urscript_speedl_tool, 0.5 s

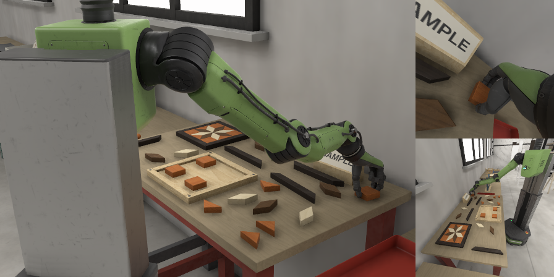R 459 662 1309, 7 99 -14, 89 0 45, 47, tips 15 15 125, 24 77 126, 7 77 125, -10 41 58. Base. Camera 683, -1 34 94, 100 4 0

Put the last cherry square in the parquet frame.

speedl(in_tool([-0.013, 0.001, -0.083, -0.03, -0.07, 0.01]), a=5)
rq_move(169)
set_thumb([0.000, 0.000, 0.000])
set_index([0.000, 0.000, 0.000])
set_middle([0.000, 0.000, 0.000])
set_ring([0.000, 0.002, -0.003])
set_base([0.001, 0.000, 0.000])
